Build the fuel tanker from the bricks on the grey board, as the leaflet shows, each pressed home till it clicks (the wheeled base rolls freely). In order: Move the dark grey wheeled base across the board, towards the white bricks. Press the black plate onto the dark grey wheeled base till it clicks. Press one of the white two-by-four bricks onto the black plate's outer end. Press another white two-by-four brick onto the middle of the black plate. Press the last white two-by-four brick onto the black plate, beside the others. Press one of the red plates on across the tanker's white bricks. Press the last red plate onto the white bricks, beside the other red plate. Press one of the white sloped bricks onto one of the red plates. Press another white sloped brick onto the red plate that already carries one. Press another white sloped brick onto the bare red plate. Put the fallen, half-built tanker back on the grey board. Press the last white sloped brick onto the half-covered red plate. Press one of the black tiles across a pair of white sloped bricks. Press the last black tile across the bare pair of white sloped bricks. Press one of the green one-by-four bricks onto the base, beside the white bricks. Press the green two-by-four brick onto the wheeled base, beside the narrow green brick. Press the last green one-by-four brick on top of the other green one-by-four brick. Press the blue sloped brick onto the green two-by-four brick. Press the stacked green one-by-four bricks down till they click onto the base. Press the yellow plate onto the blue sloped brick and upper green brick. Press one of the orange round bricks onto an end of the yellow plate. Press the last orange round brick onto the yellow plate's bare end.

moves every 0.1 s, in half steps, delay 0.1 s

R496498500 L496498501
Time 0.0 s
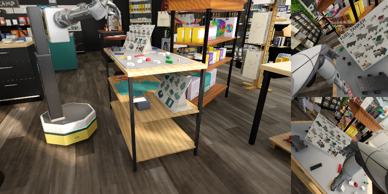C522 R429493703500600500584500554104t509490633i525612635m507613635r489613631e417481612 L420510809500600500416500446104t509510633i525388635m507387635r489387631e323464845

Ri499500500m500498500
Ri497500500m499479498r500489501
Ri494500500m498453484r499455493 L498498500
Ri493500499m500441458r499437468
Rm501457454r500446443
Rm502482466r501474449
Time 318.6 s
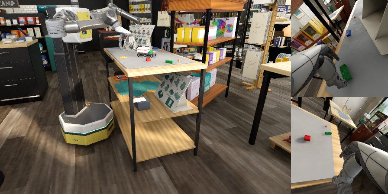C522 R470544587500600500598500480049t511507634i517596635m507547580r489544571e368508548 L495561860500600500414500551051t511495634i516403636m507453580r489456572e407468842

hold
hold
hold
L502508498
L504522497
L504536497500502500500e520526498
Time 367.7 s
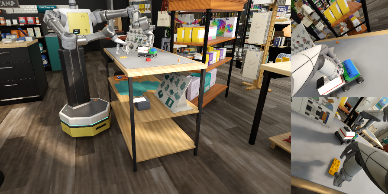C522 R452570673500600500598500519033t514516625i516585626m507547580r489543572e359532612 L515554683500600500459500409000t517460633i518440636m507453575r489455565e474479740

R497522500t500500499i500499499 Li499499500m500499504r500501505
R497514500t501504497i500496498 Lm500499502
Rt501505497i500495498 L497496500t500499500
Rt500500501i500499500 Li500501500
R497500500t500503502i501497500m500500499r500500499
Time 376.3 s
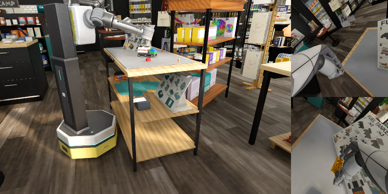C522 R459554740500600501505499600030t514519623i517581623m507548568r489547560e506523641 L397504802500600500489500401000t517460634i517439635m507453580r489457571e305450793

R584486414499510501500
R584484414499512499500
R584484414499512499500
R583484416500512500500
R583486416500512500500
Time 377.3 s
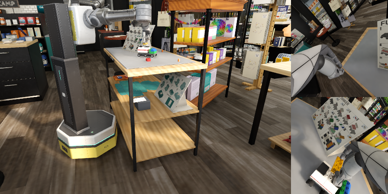C522 R503548697499600501525500597030t514519623i517581623m507548568r489547560e498487581 L397504802500600500489500401000t517460634i517439635m507453580r489457571e305450793

R550512448500512500500
R535522461499512499500
R520526477499510499500
R506524492500508500500
R500514497
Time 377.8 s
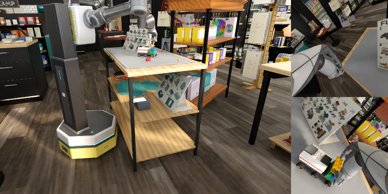C522 R517551682499600500536500593030t514519623i517581623m507548568r489547560e492478574 L397504802499600500489500401000t517460634i517439635m507453580r489457571e306450793

R499504499
hold
R497498500
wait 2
R496498501
R494498502
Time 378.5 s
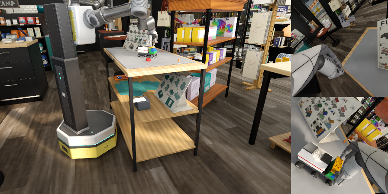C522 R518554682499600500538500593030t514519623i517581623m507548568r489547560e493479574 L397504802499600500489500401000t517460634i517439635m507453580r489457571e306450793

hold
hold
hold
R498500494501500499500
R496504490503500497500
R496504490
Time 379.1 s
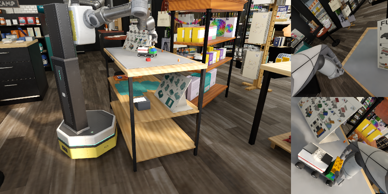C522 R517554682499600501538500593030t514519623i517581623m507548568r489547560e492479574 L397504802499600500489500401000t517460634i517439635m507453580r489457571e306450793

hold
R497502500
R499504501
R499506499
R497506497t501509499
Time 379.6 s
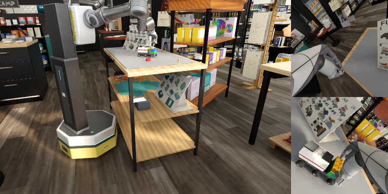C522 R517556681500600502538498593030t514519623i517581623m507548568r489547560e492479573 L397504802499600500489500401000t517460634i517439635m507453580r489457571e306450793

R497506497t500508499
Rt500508499i501491498
R499506499t500508499
Rt500508499
hold
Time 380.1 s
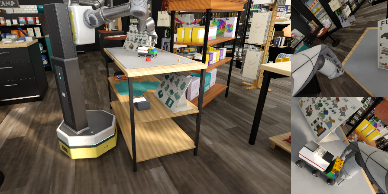C522 R517556681500600502538498593029t515519622i517581623m507548568r489547560e492480573 L397504802500600500489500401000t517460634i517439635m507453580r489457571e306450793

R499500499
R500494497
R500494497501504501500
R497496497501508501500
hold
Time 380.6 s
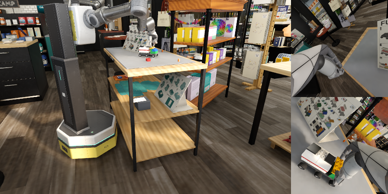C522 R517555681499600502540498592028t515520623i517580623m507548568r489547560e492479573 L397504802499600500489500401000t517460634i517439635m507453580r489457571e306450793

hold
R497502500
R497504500t500508499
R497506500t500508499
R499508499t500507499
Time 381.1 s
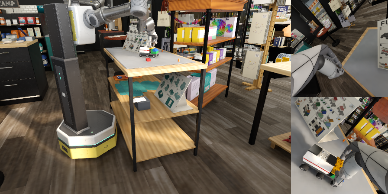C522 R517556681499600502541498591028t515520623i517580623m507548568r489547560e492479573 L397504802499600500489500401000t517460634i517439635m507453580r489457571e306450793

R499508499t500507499
R499508499t500507500
Rt500507500
Rt500508500
Rt500508500
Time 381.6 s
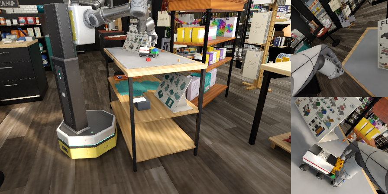C522 R517556681499600502541498591029t515519622i517580623m507548568r489547560e492480573 L397504802500600500489500401000t517460634i517439635m507453580r489457571e306450793

R499504499t500508500
R499502499t500508500
R499500499t500508500
R499496499t500508499
R499492499t500507499
R500490497t500507499
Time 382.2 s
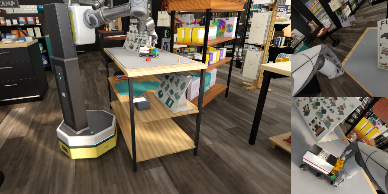C522 R517556681499600502541499591028t515520623i517580623m507548568r489547560e492480573 L397504802499600500489500401000t517460634i517439635m507453580r489457571e306450793

R503490495t499508499
R510490494t499508499
R513492494t499508499
R512496495t499508498
R506498498t499508498
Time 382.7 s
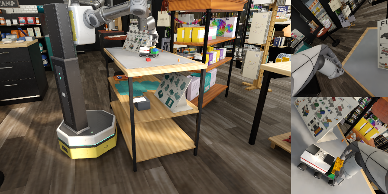C522 R519554680499600502541498591028t514519623i517580623m507548568r489547560e491477573 L397504802499600500489500401000t517460634i517439635m507453580r489457571e306450793

Rt499508498
Rt499508498
Rt499508499
Rt499508499
R499500499501502504500t499508499
R501502499502502509500t499508498
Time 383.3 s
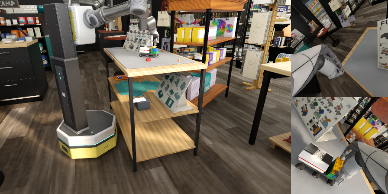C522 R521554680499600502541498591028t514519623i517580623m507548568r489547560e491477573 L397504802499600500489500401000t517460634i517439635m507453580r489457571e306450793

R501502499502502509500t499508498
R501502499502504509500t499508498
Rt499508498
R499500499t499508498
Rt499508499
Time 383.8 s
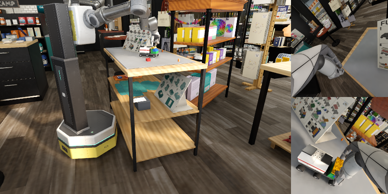C522 R521555680492600504544500590028t515519623i517580623m507548568r489547560e492477573 L397504802499600500489500401000t517460634i517439635m507453580r489457571e306450793

Rt499508499
Rt499508499
Rt499508498
R496500498t499508498
R496502498t499508498
R497502500t499508498
R497502500t499508498
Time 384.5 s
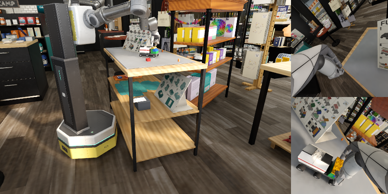C522 R521555680492600504544500590028t514519623i517580623m507548568r489547560e492478573 L397504802499600500489500401000t517460634i517439635m507453580r489457571e306450793

R499502499t499508499
R499502499t499508499
R497504500t499508499
Rt499508498
Rt499508498
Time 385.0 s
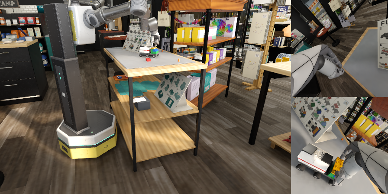C522 R521556680492600504543500590028t514519623i517580623m507548568r489547560e492478573 L397504802499600500489500401000t517460634i517439635m507453580r489457571e306450793

Rt499508498
Rt499508499i501493498
Rt499508499
R497502497t499506499i501495499
R497500497t500502500i500499500
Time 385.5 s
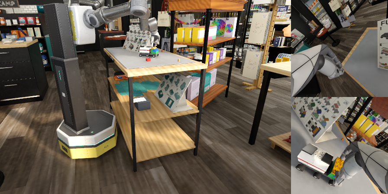C522 R521556680492600504544500590029t514519623i517580623m507548568r489547560e492478573 L397504802499600500489500401000t517460634i517439635m507453580r489457571e306450793

R497498497t500499500i500501500
R499496499
R497496500t500498501i500501500
R497496500t500498502i500501501
R496496498499500499500t499497503i499505504m500499505r500498505
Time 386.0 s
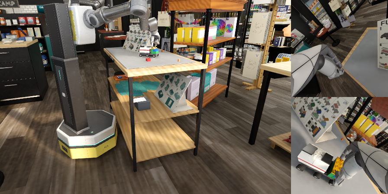C522 R521556680492600504544500590030t514518623i517581623m507548568r489547560e492478573 L397504802499600500489500401000t517460634i517439635m507453580r489457571e306450793

R494492500495500491500t500498502m500499506r500497507
R496490501493500483500t500502498i500497499m500499512r500497510
R500494497t501506497
R505498493i501491497
Ri501497499
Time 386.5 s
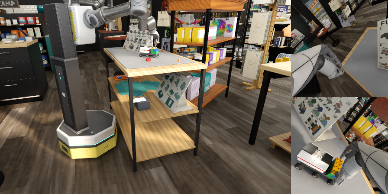C522 R521555680500600500544500590029t514519623i516581624m507547579r489544570e492478573 L397504802499600500489500401000t517460634i517439635m507453580r489457571e306450793

Ri500496500
hold
Rt500501500
Rt501503500
Rt500501500i500498500
R500502500499500499500i500500501
R500508500t500503500i500501500
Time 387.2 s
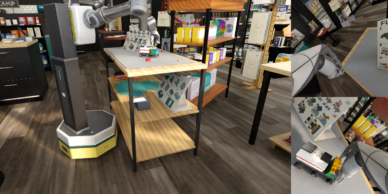C522 R522555679500600501544500590021t515524622i517575623m507547580r489544571e492478573 L397504802499600500489500401000t517460634i517439635m507453580r489457571e306450793

R497516500t500502500
R499522499t501503500
R499526499t500501501
R500530497t500502501i500499501m500500499
R500536497t500505501i500496500m500500497r500500497
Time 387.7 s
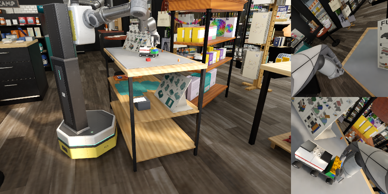C522 R522556679501600500543499590019t516525621i518574622m507547580r489544571e492480574 L397504802500600500489500401000t517460634i517439635m507453580r489457571e306450793

R500540497t500507500i501494499m500500496
R502536496500500503500t500506501r500500497
R502536496t500505502i500499501m500500497r500500497
Rt500503502i500502501m500500497r500500497
Rt499501503i499502502m500500497r500500497
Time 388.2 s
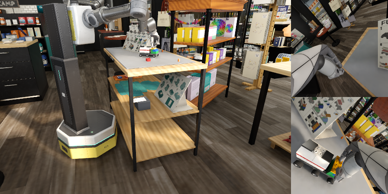C522 R522557679501600499543500590014t516528619i519568621m507547576r489544568e493482574 L396504802500600500489500401000t517460634i517439635m507453580r489457571e306450793

Ri499503502m500500497r500501498
R501532499t500501502
R500524497t500500502i499505502m500500501r500500502
R500514497t500499502i499508502m500500506r500499505
R500504497t499498502i498509502m500500507r500499506
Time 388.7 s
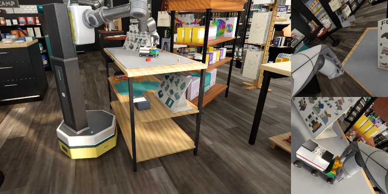C522 R521557679501600499543501590014t516527619i518568621m507547572r489544565e493482574 L397504802500600500489500401000t517460634i517439635m507453580r489457571e306450793

R499496499t499497503i498510503m500500506r500500505
R497492497t499497503i498509503
R496488496t499497502i498508502r500500501
R496484498t500498502i499507502
R497484500t500499500i500501500
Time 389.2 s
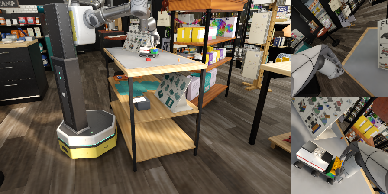C522 R522556679500600500543500590022t515525622i517578624m507547580r489544571e492479573 L397504802499600500489500401000t517460634i517439635m507453580r489457571e306450793

R497488500t500500499i500498499
Rt500501499i500496499
hold
Ri500499500
hold
Ri500499500
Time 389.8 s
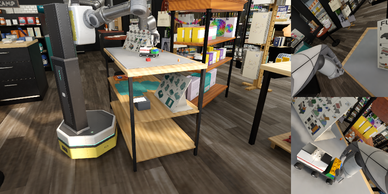C522 R522553679500600500543500590021t515524622i517577624m507547580r489544571e491477573 L397504802499600500489500401000t517460634i517439635m507453580r489457571e306450793

R500494503500494500500t501504500i501496500
R502486511500486500500t500502499i500497499
R508488527500478500500t500501500i500499500
R514496543500472500500t500502500i500499500
R522504561500468500500t500503500i500497500m500500499
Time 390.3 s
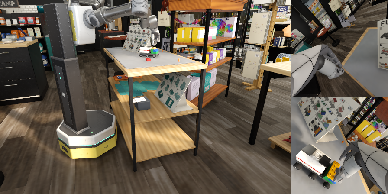C522 R523552683500600500532500595018t516527622i517574623m507547580r489544571e493479575 L397504802499600500489500401000t517460634i517439635m507453580r489457571e306450793

R527508572500466500500t500500501i500500501m499500500
R530512585499466499500t500500501i500500501
R535516597500466497500t500501500i500501500m500500501
R538516606501466499500t500501499i500499499
R537516608501466499500e533552631
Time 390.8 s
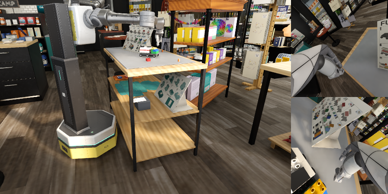C522 R532556706499600500501500600015t516528623i518574624m506547580r489544571e504498595 L397504802499600500489500401000t517460634i517439635m507453580r489457571e306450793

R539516607500466497500
R539516604500466497500
R536516594500466497500
R532514584500468497500
R528512571500468497500
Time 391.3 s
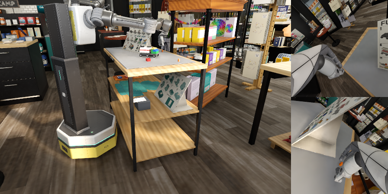C522 R542561733499600499469500595015t516529622i518573623m507547580r489543571e510509631 L397504802499600500489500401000t517460634i517439635m507453580r489457571e305450793

R524512557502468496500
R513516536500472497500
R506522516500478497500
R501516504500486497500
hold
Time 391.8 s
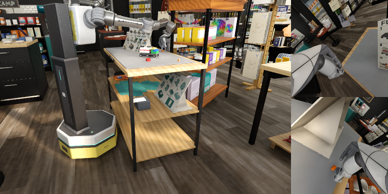C522 R546566745499600500446500584015t516529622i518573623m507547580r489544571e504509661 L397504803499600500489500401000t517460634i517439635m507453580r489457571e305450793

hold
hold
hold
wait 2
R498498494
hold
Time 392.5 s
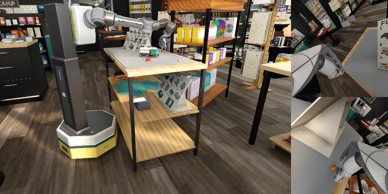C522 R547566745500600500445500583015t516529622i518573623m507547580r489544571e504509663 L397504802499600500489500401000t517460634i517439635m507453580r489457571e305450792

R496498496
hold
hold
R496506496
R496516496
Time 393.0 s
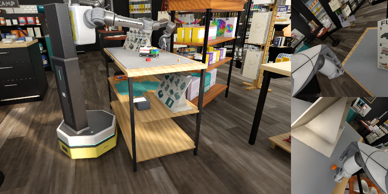C522 R547566745500600500445500583015t516529622i518573623m507547580r489544571e504509662 L397504802499600500489500401000t517460634i517439635m507453580r489457571e305450793

R496526496
R496528496
R496524496
R497516497t500501500i500499500
R497508497t501504500i501496500
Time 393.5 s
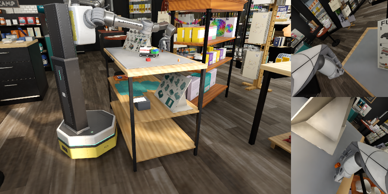C522 R546573744500600500445500583015t516529622i518573623m507547580r489543571e503512663 L397504802499600500489500401000t517460634i517439635m507453580r489457571e305450793

R497504497
Rt501504500i501496500
Rt501504500i500496500
Rt501504500i500496500
Rt501504500i500496500
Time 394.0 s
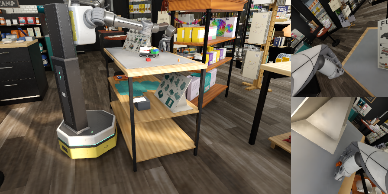C522 R547575744500600500445500583008t517534622i519568623m507547580r489544571e503513664 L397504802499600500489500401000t517460634i517439635m507453580r489457571e305450793

Rt500504500i500496500
Rt500499500i500499500
R496496498t500502499i500497498m500500499r500500499
R496488498t500505498i501494497m500500497r500500497
R495480494t500507498i501493497m500500496
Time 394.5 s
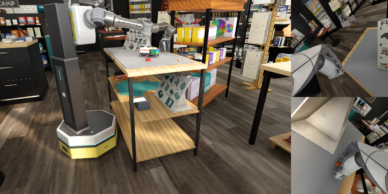C522 R547574744500600500445500583004t517536622i518566624m507547580r489543571e503513663 L397504802499600500489500401000t517460634i517439635m507453580r489457571e305450793

R491472484500504500500t500507498r500500497
R488472471501508501500t500507498m500500497r500500497e519496446
R483472456501512501500t500507498m500500497r500500497
R476474443500514500500t500507498m500500497r500500497
R470474433500514500500t500507498i501493497m500500497r500501497
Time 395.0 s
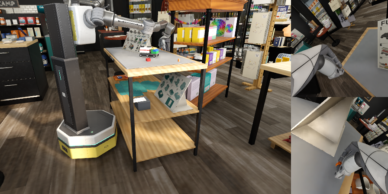C522 R544568739500600500450500586002t518537621i519564623m507547575r489544566e507512650 L397504802500600500489500401000t517460634i517439635m507453580r489457571e305450793

R468472424501516501500
R464470414501516501500t500506498m500500497r500501497
R460468404501516501500e500468382
R459464400500516503500t500506498m500500497r500501498
R459464400500516503500
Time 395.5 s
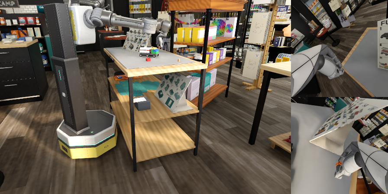C522 R536561718501600500463500593002t518537621i519564623m507547571r489545562e509508617 L397504802499600500489500401000t517460634i517439635m507453580r489457571e305450793

R462468408500514503500
R465470419500514503500t500507498m500501499r500501499
R470474427499516501500
R474476438500516500500
R478484448501516501500
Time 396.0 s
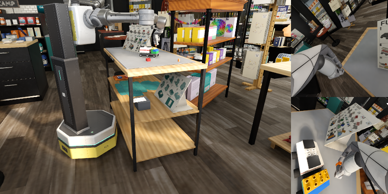C522 R526553695501600500476500597002t518537621i519564623m507548568r489546560e503494590 L397504802499600500489500401000t517460634i517439635m507453580r489457571e305450793

R480492456500516503500
R488504471499512501500
R494512487500508500500
R497510497t500506498m500501499
R499504499
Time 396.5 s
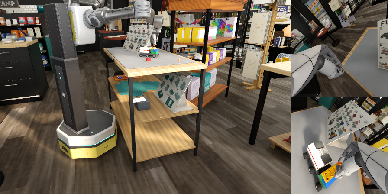C522 R522552685500600500488500599002t518537621i519564623m507548568r489546560e497485580 L397504802499600500489500401000t517460634i517439635m507453580r489457571e305450793

Rt500506498
Rt500507498
Rt500507498
Rt500506498
R499496501t500506498
R500498503500502500500t500506498
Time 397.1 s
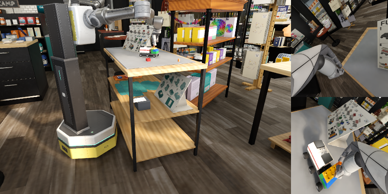C522 R522553685500600500489500599003t518537621i519564623m507549567r489546560e497485580 L397504802499600500489500401000t517460634i517439635m507453580r489457571e306450793

Rt500507498
R499498499t500507498
Rt500506498
Rt500506498
Rt500506498
R494500500501498499500t500507498
R494502500503498497500t500507498
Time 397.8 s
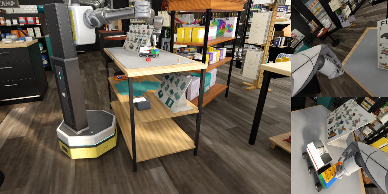C522 R523553686500600500490500599003t518537621i519564623m507549567r489546560e497485580 L397504802499600500489500401000t517460634i517439635m507453580r489457571e306450793

Rt500506498
R496502498t500506498
Rt500506498
R499504499t500507498
R499504499t500507498
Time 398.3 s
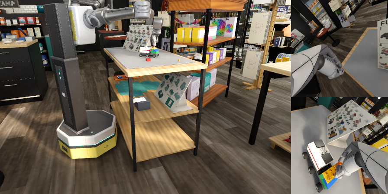C522 R522554686501600501489499599003t518537621i519564623m507549567r489546560e497485580 L397504802499600500489500401000t517460634i517439635m507453580r489457571e306450793

Rt500507499
R497502500t500506499i501494498
Rt500507499
Rt500507498
Rt500507498
